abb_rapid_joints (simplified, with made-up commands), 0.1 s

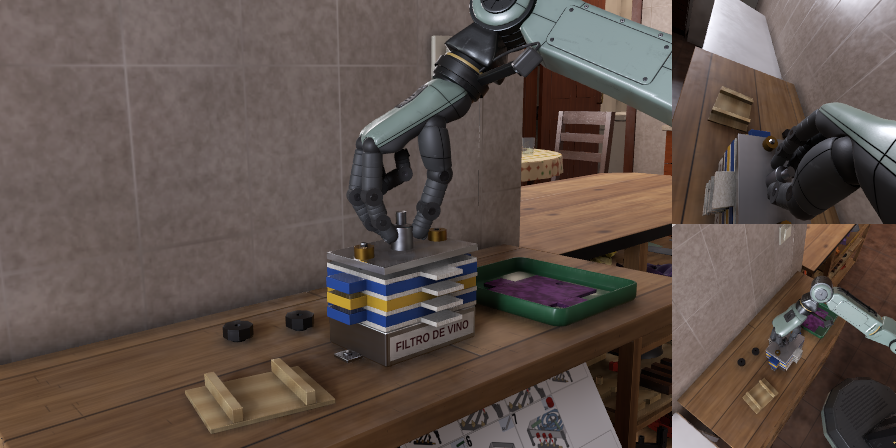R joints -35 14 100 25 -87 -39, 462 392 137, 0 0 -100, 18 98 0, 16, tips 20 39 148, 31 73 150, 7 74 150, -14 52 67. Torso joints 749. Camera -241 657 286, 95 -25 -19, -26 -96 -3
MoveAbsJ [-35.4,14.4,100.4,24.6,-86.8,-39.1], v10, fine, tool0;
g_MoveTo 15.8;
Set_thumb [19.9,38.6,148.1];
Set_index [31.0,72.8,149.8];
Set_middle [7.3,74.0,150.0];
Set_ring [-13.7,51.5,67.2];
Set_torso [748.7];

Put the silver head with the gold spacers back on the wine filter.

MoveAbsJ [-35.5,14.1,99.9,24.5,-86.0,-39.4], v50, fine, tool0;
g_MoveTo 0.5;
Set_thumb [21.1,62.4,140.0];
Set_index [28.9,61.1,145.7];
Set_middle [7.0,60.2,144.0];
Set_ring [-13.7,51.1,67.4];
